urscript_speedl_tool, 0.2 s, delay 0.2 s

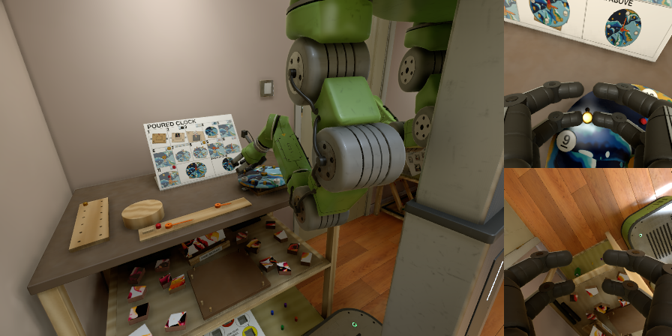R 508 363 1004, 0 100 0, 1 0 -100, 30, tips 18 -23 131, 18 23 131, -18 23 131, -18 -23 131. L -60 301 832, -53 69 49, 68 0 73, 8, tips 18 12 131, 18 -12 130, -18 -12 131, -18 12 131. Base. Camera 1211, -2 34 94, 100 5 0

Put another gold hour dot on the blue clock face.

speedl(in_tool([0.000, 0.000, 0.000, 0.00, 0.00, 0.00]), a=5) # right
rq_move(195) # right
set_thumb([0.000, 0.000, 0.000]) # right
set_index([0.000, 0.000, 0.000]) # right
set_middle([0.000, 0.000, 0.000]) # right
set_ring([0.000, 0.000, 0.000]) # right
speedl(in_tool([0.010, -0.002, 0.036, 0.02, 0.00, -0.01]), a=5) # left
rq_move(239) # left
set_thumb([0.000, 0.000, 0.000]) # left
set_index([0.000, 0.000, 0.000]) # left
set_middle([0.000, 0.000, 0.000]) # left
set_ring([0.000, 0.000, 0.000]) # left
set_base([0.000, 0.000, 0.00])
